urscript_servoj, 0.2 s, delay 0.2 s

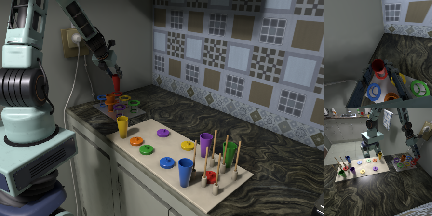R joints -28 27 -17 115 -46 -8 50, 639 155 167, 67 17 -72, 25 -97 0, 43. Torso joints 390. Base. Camera -378 -642 560, 81 41 -42, 46 -89 2
servoj([-0.4931, 0.4748, -0.2895, 2.0129, -0.8009, -0.1442, 0.8752])
rq_move(175)
set_torso([0.390])
set_base([0.000, 0.000, 0.0000])

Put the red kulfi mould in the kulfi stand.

servoj([-0.6051, 0.5633, -0.4181, 2.0256, -0.7123, -0.2433, 0.8476])
rq_move(181)
